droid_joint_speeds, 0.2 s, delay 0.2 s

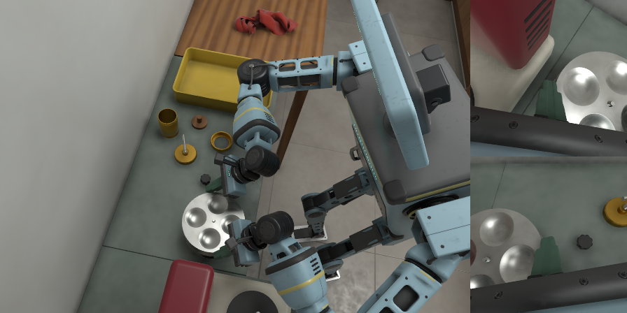R joints 100 20 -82 108 -145 97 84, 554 -46 109, 65 -7 -76, -6 -100 4, 0. L joints 92 38 -72 117 -144 90 72, 560 150 105, 64 2 -77, 1 -100 -1, 0. Torso joints 411. Base. Camera 627 397 1107, -14 -47 -87, -98 18 6

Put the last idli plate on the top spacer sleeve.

[-0.02, 0.09, 0.00, 0.07, -0.01, -0.02, -0.01, 1.00, -0.03, 0.09, 0.01, 0.03, 0.00, -0.06, -0.04, 1.00, 0.000, 0.000, 0.000, 0.00]
